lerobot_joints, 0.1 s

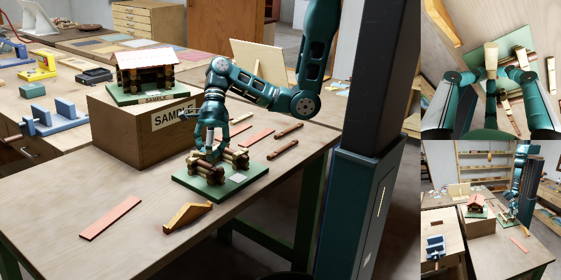R joints -37 -3 120 47 -105 108, 248 244 118, -1 11 -99, 58 -81 -9, 18, tips 0 -18 152, 17 10 152, -12 7 150. Torso joints 824. Base. Camera -420 984 648, 60 -67 -44, -74 -67 1
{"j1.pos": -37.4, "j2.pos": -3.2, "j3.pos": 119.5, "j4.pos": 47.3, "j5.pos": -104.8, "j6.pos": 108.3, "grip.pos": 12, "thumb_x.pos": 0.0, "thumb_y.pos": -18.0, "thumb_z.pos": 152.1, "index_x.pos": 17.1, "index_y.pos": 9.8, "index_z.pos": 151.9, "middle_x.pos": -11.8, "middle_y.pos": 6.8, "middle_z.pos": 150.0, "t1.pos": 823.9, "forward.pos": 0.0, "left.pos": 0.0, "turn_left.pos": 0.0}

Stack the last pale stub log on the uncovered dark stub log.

{"j1.pos": -35.3, "j2.pos": -6.0, "j3.pos": 120.4, "j4.pos": 50.4, "j5.pos": -107.2, "j6.pos": 85.6, "grip.pos": 2, "thumb_x.pos": 0.0, "thumb_y.pos": -14.0, "thumb_z.pos": 150.6, "index_x.pos": 11.9, "index_y.pos": 6.3, "index_z.pos": 149.5, "middle_x.pos": -11.6, "middle_y.pos": 6.6, "middle_z.pos": 149.9, "t1.pos": 823.9, "forward.pos": -0.2, "left.pos": 0.0, "turn_left.pos": 0.0}
